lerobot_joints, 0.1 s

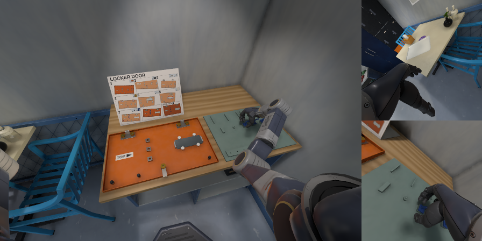R joints 26 47 26 56 10 -76 -52, 574 -493 67, -1 1 -100, 100 6 -1, 34, tips 15 22 124, 24 72 125, 7 71 125, -10 41 66, -22 39 60. L joints 41 82 84 113 -48 -96 -83, 110 604 223, 0 0 -100, -43 -90 0, 96, tips 15 12 123, 21 -106 124, 4 -106 125, -13 -107 122, -28 -104 102. Torso joints 606. Base. Camera 112 -15 667, 67 -13 -73, -19 -98 0
{"right_j1.pos": 26.4, "right_j2.pos": 47.0, "right_j3.pos": 26.0, "right_j4.pos": 55.9, "right_j5.pos": 10.0, "right_j6.pos": -76.5, "right_j7.pos": -52.3, "right_grip.pos": 36, "right_thumb_x.pos": 15.2, "right_thumb_y.pos": 22.3, "right_thumb_z.pos": 124.3, "right_index_x.pos": 24.1, "right_index_y.pos": 71.9, "right_index_z.pos": 125.1, "right_middle_x.pos": 6.5, "right_middle_y.pos": 71.2, "right_middle_z.pos": 125.1, "right_ring_x.pos": -10.3, "right_ring_y.pos": 40.5, "right_ring_z.pos": 66.2, "right_little_x.pos": -21.6, "right_little_y.pos": 39.0, "right_little_z.pos": 59.8, "left_j1.pos": 40.8, "left_j2.pos": 82.0, "left_j3.pos": 83.7, "left_j4.pos": 112.7, "left_j5.pos": -47.6, "left_j6.pos": -95.8, "left_j7.pos": -83.0, "left_grip.pos": 100, "left_thumb_x.pos": 15.0, "left_thumb_y.pos": 12.0, "left_thumb_z.pos": 123.1, "left_index_x.pos": 21.1, "left_index_y.pos": -105.7, "left_index_z.pos": 124.2, "left_middle_x.pos": 4.0, "left_middle_y.pos": -106.2, "left_middle_z.pos": 125.3, "left_ring_x.pos": -12.6, "left_ring_y.pos": -106.9, "left_ring_z.pos": 121.5, "left_little_x.pos": -28.2, "left_little_y.pos": -104.4, "left_little_z.pos": 102.2, "t1.pos": 606.0, "forward.pos": 0.0, "left.pos": 0.0, "turn_left.pos": 0.0}

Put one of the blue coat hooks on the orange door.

{"right_j1.pos": 29.4, "right_j2.pos": 51.0, "right_j3.pos": 25.7, "right_j4.pos": 45.3, "right_j5.pos": 9.8, "right_j6.pos": -70.1, "right_j7.pos": -54.9, "right_grip.pos": 36, "right_thumb_x.pos": 15.5, "right_thumb_y.pos": 22.6, "right_thumb_z.pos": 124.3, "right_index_x.pos": 24.1, "right_index_y.pos": 71.7, "right_index_z.pos": 125.1, "right_middle_x.pos": 6.5, "right_middle_y.pos": 70.4, "right_middle_z.pos": 125.1, "right_ring_x.pos": -10.4, "right_ring_y.pos": 40.2, "right_ring_z.pos": 65.9, "right_little_x.pos": -21.0, "right_little_y.pos": 39.1, "right_little_z.pos": 59.1, "left_j1.pos": 40.8, "left_j2.pos": 81.9, "left_j3.pos": 83.7, "left_j4.pos": 112.7, "left_j5.pos": -47.6, "left_j6.pos": -95.8, "left_j7.pos": -83.1, "left_grip.pos": 100, "left_thumb_x.pos": 15.0, "left_thumb_y.pos": 12.0, "left_thumb_z.pos": 123.1, "left_index_x.pos": 21.1, "left_index_y.pos": -105.7, "left_index_z.pos": 124.2, "left_middle_x.pos": 4.0, "left_middle_y.pos": -106.2, "left_middle_z.pos": 125.3, "left_ring_x.pos": -12.6, "left_ring_y.pos": -106.9, "left_ring_z.pos": 121.5, "left_little_x.pos": -28.2, "left_little_y.pos": -104.4, "left_little_z.pos": 102.2, "t1.pos": 605.9, "forward.pos": 0.0, "left.pos": 0.0, "turn_left.pos": 0.0}
